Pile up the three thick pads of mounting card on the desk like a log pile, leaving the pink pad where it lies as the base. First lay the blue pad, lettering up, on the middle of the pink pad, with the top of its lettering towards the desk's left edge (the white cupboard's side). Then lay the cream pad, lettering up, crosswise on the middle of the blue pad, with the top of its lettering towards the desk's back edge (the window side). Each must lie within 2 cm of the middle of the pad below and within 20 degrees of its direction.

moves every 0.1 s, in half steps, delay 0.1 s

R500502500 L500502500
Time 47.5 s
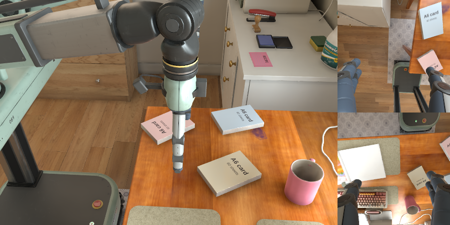C538 R507609371500600500507500600126t500425646i512574647m488574647e485555380 L525615519500600500493500400126t500575645i512426647m488426647e501560517

R504504507
R508508519500498500500
R519518540501496497500
R530528564500494496500
R541538589499492494500
R549546608499488494500
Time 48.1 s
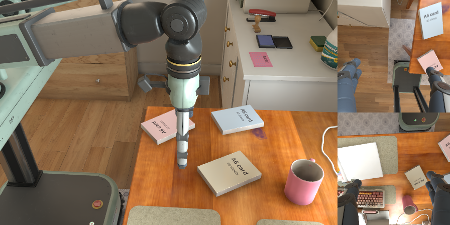C538 R510612376501600500505500600126t500425646i512574647m488574647e486557384 L525615519500600500493500400126t500575645i512426647m488426647e501560517

R555550620501488493500
R558552625501488493500
R559552627502488490500
R559552627502486490500
R558554625502486490500
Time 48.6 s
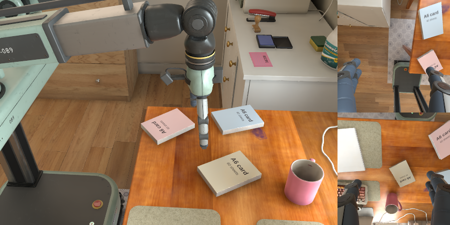C538 R522622402506600500497500600126t500425646i512574647m488574647e495567408 L525615519500600500493500400126t500575645i512426647m488426647e501560517

R558554625502486492500
R558554625501488493500
R559554627501488493500
R558556625502488492500
R558558625502488492500
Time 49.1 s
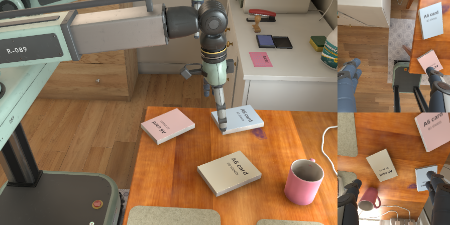C538 R533632425511599501488500599126t500425646i512574647m488574647e502574425 L525615519500600500493500400126t500575645i512426647m488426647e501560517

R556564622502488492500
R556566622502488490500
R554572618502488492500
R553578615502488492500
R547586604502488492500
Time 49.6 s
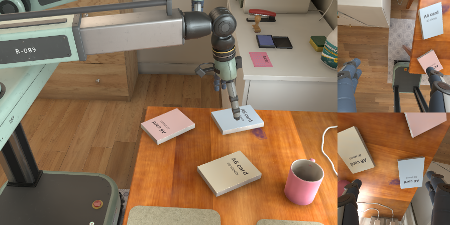C538 R546646453517599503479500598126t500425646i512574647m488574647e513588448 L525615519500600500493500400126t500575645i512426647m488426647e501560517

R541590589503490494500
R530582564
R517570541501496497500
R509548520
hold
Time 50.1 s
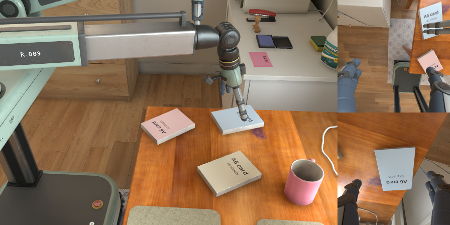C538 R553661467519598505474500597126t500425646i512574647m488574647e517599458 L525615519500600500493500400126t500575645i512426647m488426647e501560517

R501512502
hold
hold
hold
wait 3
R499504498
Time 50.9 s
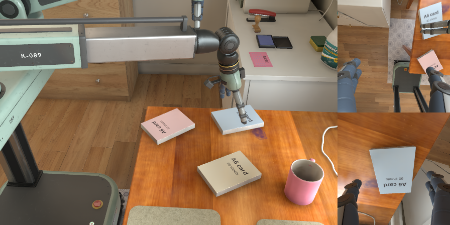C538 R554664468520598505474500596126t500425646i512574647m488574647e518602459 L525615519500600500493500400126t500575645i512426647m488426647e501560517

hold
hold
R500502500
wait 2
R500512500t500506500i500495500m500495500
R501526502502498499500t500510500
R501544502t500504500i500496500m500496500
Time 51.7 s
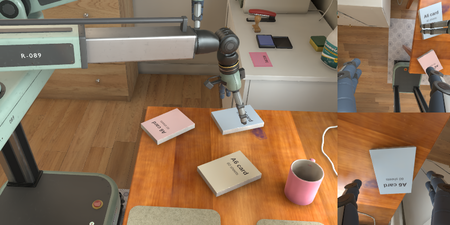C538 R554664468520598505474500596126t500426646i512572647m488572647e518602459 L525615519500600500493500400126t500575645i512426647m488426647e501560517

R501554502t500503500i500496500m500496500
R501554502t500501500i500496500m500496500
R501546502t500502500i500496500m500496500
R500534500i500499500m500499500
R500526500t500511502i500492502m500492502
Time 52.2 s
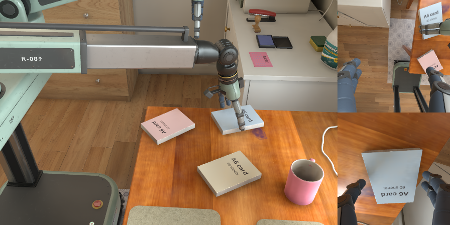C538 R554673469520598506473500596113t500434646i512565647m488565647e518610459 L525615519500600500493500400126t500575645i512426647m488426647e501560517

Rt500503501i500497501m500497501
R500510500t500511502i500491501m500491501
Rt500499499i500501499m500501499
Rt500506500i500497500m500497500
Rt500515501i500489501m500489501
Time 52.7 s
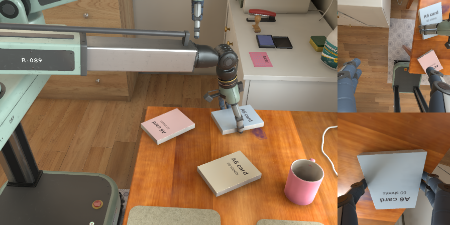C538 R554677469520598506473500596103t500440647i512560648m488560648e518613459 L525615519500600500493500400126t500575645i512426647m488426647e501560517

Rt500527501i500480502m500480502
Ri500479502m500480502
Rt500528498i500476500m500476500
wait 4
R499490498
R497476499
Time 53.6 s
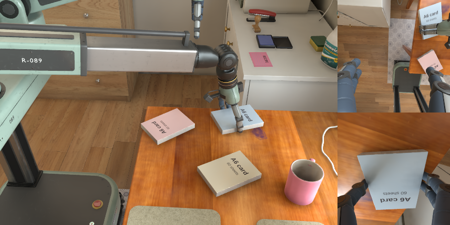C538 R554677469520598506473499596099t500443646i512558647m488558647e518613459 L525615519500600500493500400126t500575645i512426647m488426647e501560517

R489452497500492500500
R475434495500482500500
R443430487500462500500
R411436482500444500500
R385454476500428500500
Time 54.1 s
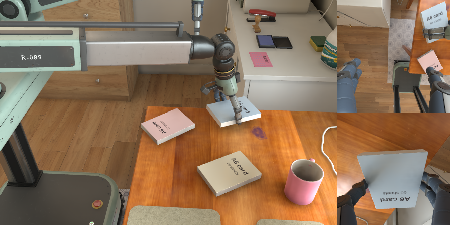C538 R549666467519598509461500592099t500442646i512558647m488558647e515605457 L525615519500600500493500400126t500575645i512426647m488426647e501560517

R374470472499420498500
R369484472500416500500
R369494472500416500500
R369502472500414500500
R369508472500416500500
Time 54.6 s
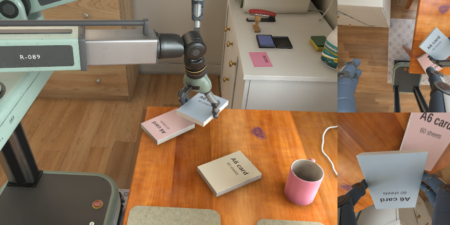C538 R520661462511598518414500552099t500442646i512558647m488558647e489599446 L525615519500600500493500400126t500575645i512426647m488426647e501560517

R380514476500422500500
R396518479500432500500
R423522484500448500500
R450524491501466502500
R474520494
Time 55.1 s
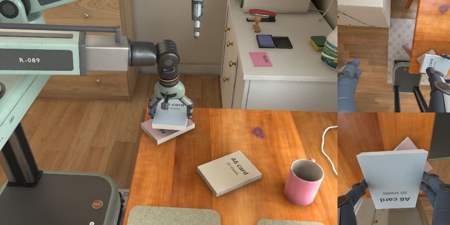C538 R501665458503598521400501510099t500442646i512558647m488558647e475602441 L525615519500600500493500400126t500575645i512426647m488426647e501560517

hold
R497504499500498500500
hold
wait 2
R499510498
R496520497
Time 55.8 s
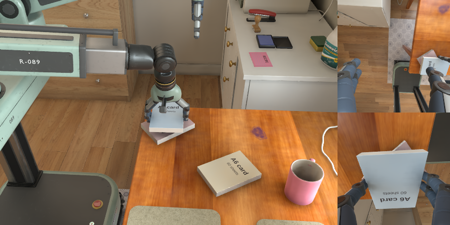C538 R499666458502598521400500507099t500442646i512558647m488558647e474603441 L525615519500600500493500400126t500575645i512426647m488426647e501560517

R496530497
R498530496
R499526498
R499522498498500501500t500521500i500483501m500483501
R500516500t500507501i500494501m500494501
